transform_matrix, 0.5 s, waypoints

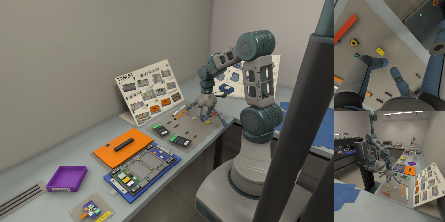R 452 -198 873, 0 0 -100, -11 99 0, 13, tips 0 -16 157, 124 0 138, 0 16 158, -124 0 138. Base. Camera -138 514 1473, 68 -52 -52, -63 -78 -4
matrix: -0.994 -0.112 -0.002 0.452 -0.112 0.994 0.004 -0.198 0.002 0.004 -1.000 0.873; gripper: 0.013; thumb: 0.000 -0.016 0.157; index: 0.124 0.000 0.138; middle: 0.000 0.016 0.158; ring: -0.124 0.000 0.138
base: 0.000 0.000 0.000

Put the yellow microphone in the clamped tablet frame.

matrix: -0.995 -0.103 -0.001 0.454 -0.103 0.995 0.004 -0.233 0.001 0.004 -1.000 0.863; gripper: 0.012; thumb: 0.000 -0.015 0.157; middle: 0.000 0.016 0.157; ring: -0.125 0.000 0.138
